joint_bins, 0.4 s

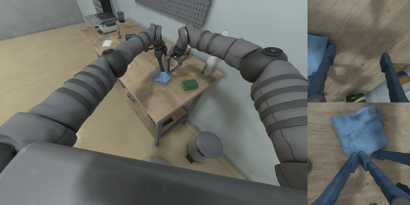R joints 92 8 -100 52 -100 82 -134, 695 3 949, 11 23 -97, 44 86 25, 0. L joints 84 0 -78 24 -118 79 79, 796 44 940, 30 -27 -92, 93 -13 34, 105. Camera 92 12 1416, 57 9 -82, 16 -99 0

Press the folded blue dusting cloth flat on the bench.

128 128 128 128 128 128 128 0 128 126 128 125 129 128 126 217
